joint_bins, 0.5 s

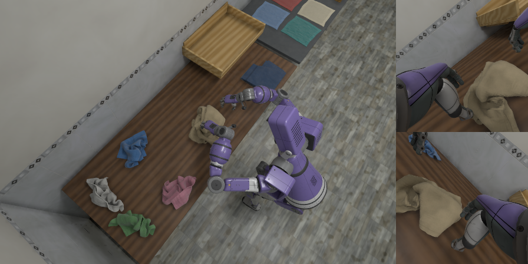R joints 101 41 -50 108 -123 89 -145, 578 -134 140, 0 -1 -100, 95 30 0, 60, tips 15 10 125, 21 85 126, 4 86 125, -12 87 122. L joints 120 44 -70 115 55 -84 60, 570 102 183, 14 -2 -99, -98 13 -14, 64, tips 15 -7 125, 21 -86 126, 4 -87 125, -13 -87 122. Torso joints 315. Base. Camera 265 679 1583, 23 -34 -91, -80 -60 2

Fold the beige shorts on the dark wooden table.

128 113 122 116 133 115 105 169 128 128 128 128 128 128 128 128 128 128 128 128 113 123 116 130 123 125 141 170 128 128 128 128 128 128 128 128 128 128 128 128 128 128 128 128
